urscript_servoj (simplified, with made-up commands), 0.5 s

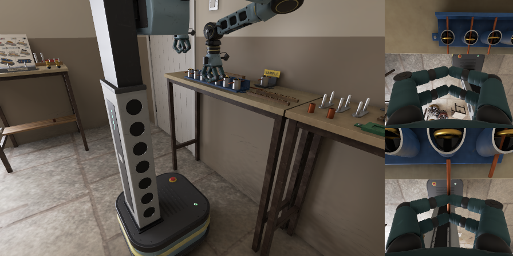R joints 83 27 -113 125 -111 72 13, 288 -50 855, 0 0 -100, -1 -100 0, 0, tips 19 -6 109, 19 6 109, -19 6 109, -19 -6 109. L joints 93 82 -101 139 -96 84 -33, 325 266 960, 0 0 -100, 0 -100 0, 0, tips 19 6 109, 19 -7 109, -19 -7 108, -19 6 108. Torso joints 729. Base. Camera -314 -755 1063, 51 74 -43, 82 -57 -1
right: servoj([1.4533, 0.4726, -1.9740, 2.1856, -1.9319, 1.2644, 0.2248])
right: rq_move(255)
right: set_thumb([0.019, -0.006, 0.109])
right: set_index([0.019, 0.006, 0.109])
right: set_middle([-0.019, 0.006, 0.109])
right: set_ring([-0.019, -0.006, 0.109])
left: servoj([1.6214, 1.4329, -1.7652, 2.4289, -1.6776, 1.4713, -0.5742])
left: rq_move(255)
left: set_thumb([0.019, 0.006, 0.109])
left: set_index([0.019, -0.007, 0.109])
left: set_middle([-0.019, -0.007, 0.108])
left: set_ring([-0.019, 0.006, 0.108])
set_torso([0.729])
set_base([0.000, 0.000, 0.0000])

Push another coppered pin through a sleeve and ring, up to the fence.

right: servoj([1.4481, 0.4666, -1.9736, 2.1621, -1.9323, 1.2565, 0.2099])
right: set_thumb([0.019, 0.002, 0.102])
right: set_index([0.019, -0.007, 0.098])
right: set_middle([-0.019, -0.006, 0.100])
right: set_ring([-0.019, 0.007, 0.098])
left: set_thumb([0.019, 0.005, 0.108])
left: set_index([0.019, -0.006, 0.108])
left: set_middle([-0.019, -0.005, 0.107])
left: set_ring([-0.019, 0.005, 0.107])
set_base([0.000, 0.000, -0.0002])
